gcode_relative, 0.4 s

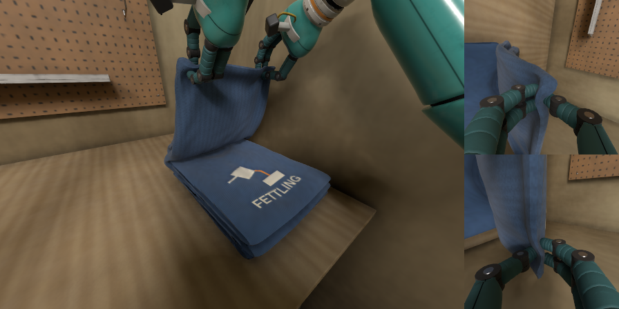R 636 -136 283, 77 32 -55, 46 32 83, 2, tips 0 -13 145, 12 5 148, -12 6 147. L 529 23 283, 74 37 -56, 46 32 83, 1, tips 0 8 145, 12 -11 146, -12 -9 146. Base. Head -6 27. Camera 199 -10 269, 89 -9 -46, -10 -99 0

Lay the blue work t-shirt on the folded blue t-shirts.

T1 G91 G1 X-3.2 Y-1.8 Z-3.9 A-0.3 B0.6 C0.0 S0.0
T2 G91 G1 X-3.5 Y-1.9 Z-3.7 A-0.3 B0.5 C-0.3 S0.0
